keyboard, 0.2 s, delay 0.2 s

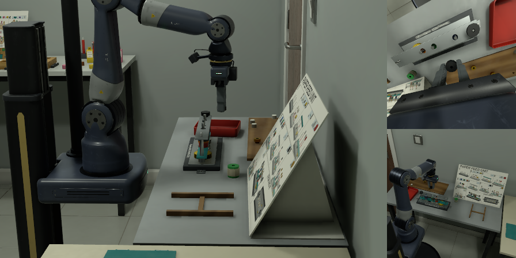R 73 432 1812, 1 100 1, 15 -1 99, 27. Base. Camera 570, -1 27 96, 100 2 0

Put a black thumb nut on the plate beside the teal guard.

> a19 f1 s43 q5 x26
